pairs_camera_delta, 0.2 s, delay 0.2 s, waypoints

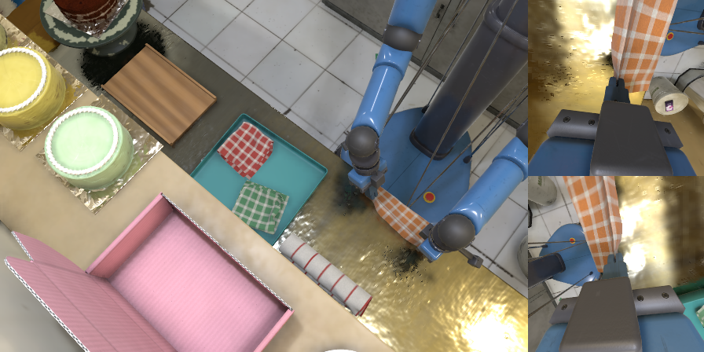R 298 47 1245, 28 58 76, -75 63 -21, 2. L 434 193 1192, 6 32 95, 75 -64 17, 2. Base. Camera 2078, -5 -33 -94

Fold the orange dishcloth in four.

R: position x=-30 y=+22 z=-18 rotation rx=-1.9 ry=-2.1 rz=+1.0 grip=+1 | L: position x=-30 y=+22 z=-18 rotation rx=-2.2 ry=-2.1 rz=+0.6 grip=-1 | base forward=+0 left=+0 turn_left=+0.0
